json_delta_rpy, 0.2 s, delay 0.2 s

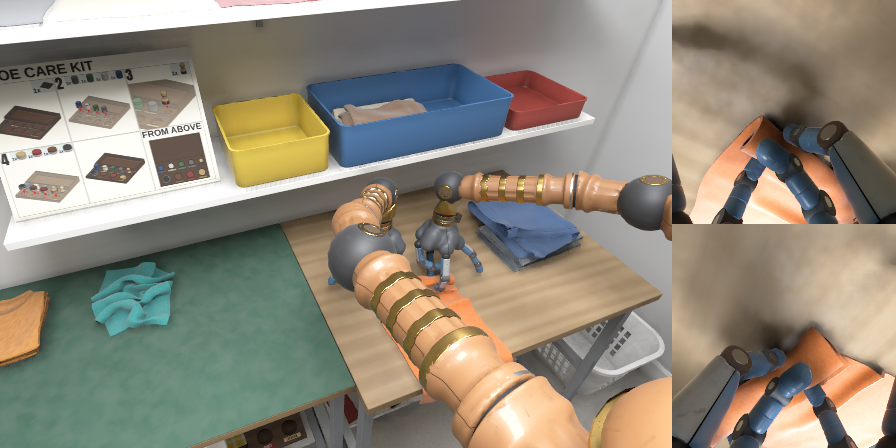R 805 -55 20, -12 8 -99, -97 20 13, 39, tips 0 -12 179, 139 0 161, 0 47 179, 21 0 142. L 840 92 20, -9 -3 -100, 97 -21 -8, 35, tips 0 12 179, 139 0 161, 0 -42 179, 20 0 143. Base. Camera 79 498 920, 73 -26 -64, -33 -94 1

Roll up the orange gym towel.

{"right": {"grip": 0.21, "thumb": {"thumb_x": 0.0, "thumb_y": -1.0, "thumb_z": -0.7}}, "left": {"grip": 0.16, "middle": {"middle_x": 0.0, "middle_y": 6.9, "middle_z": 0.9}}}
